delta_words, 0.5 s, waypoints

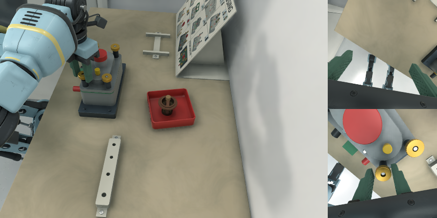R -202 533 594, 1 100 1, 85 0 -52, 34. L -215 427 1012, 0 100 0, 33 0 -94, 110. Base. Camera 661, 4 75 66, 100 -5 0

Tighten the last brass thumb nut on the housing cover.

R tipnear 1 ccw 68 tipright 1 L right 0
